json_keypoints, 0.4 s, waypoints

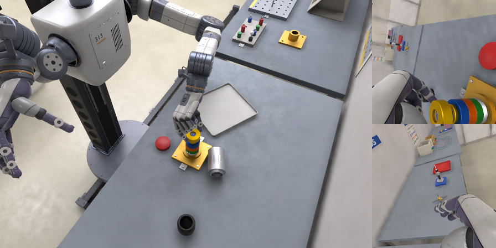R 397 -484 411, 81 -12 -57, -20 -98 -7, 96, tips 15 -12 123, 21 106 124, 4 106 125, -13 107 122, -28 104 102. L 541 -141 119, 49 -21 -84, 38 92 -1, 28, tips 15 -17 124, 15 -74 125, 6 -45 63, -10 -42 56, -22 -42 51. Base. Camera 758 -588 842, -28 52 -80, 88 47 0
{"right": {"points": [299.2, -469.2, 479.3, 408.0, -427.1, 414.9, 385.3, -540.6, 406.9], "thumb": [14.9, -12.0, 123.1], "index": [21.1, 105.6, 124.2], "middle": [3.9, 106.3, 125.3], "ring": [-12.6, 106.7, 121.6], "little": [-28.1, 104.4, 102.2]}, "left": {"points": [481.4, -115.6, 220.6, 549.8, -119.2, 119.3, 531.5, -163.1, 119.6], "thumb": [15.0, -16.9, 124.3], "index": [15.4, -73.9, 125.3], "middle": [6.3, -45.0, 63.0], "ring": [-10.0, -42.3, 56.1], "little": [-21.8, -41.6, 50.6]}, "base": [0.0, 0.0, 0.000]}

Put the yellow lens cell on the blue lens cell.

{"right": {"points": [299.1, -469.4, 479.2, 407.9, -427.2, 414.8, 385.2, -540.7, 406.8]}, "left": {"points": [481.0, -117.2, 212.2, 546.5, -128.2, 110.9, 534.2, -157.9, 111.3], "thumb": [15.9, -32.5, 122.3], "index": [17.1, -59.1, 122.3], "middle": [6.3, -45.1, 63.1], "ring": [-10.4, -41.8, 56.8], "little": [-21.4, -41.6, 50.4]}, "base": [0.0, -0.1, 0.000]}
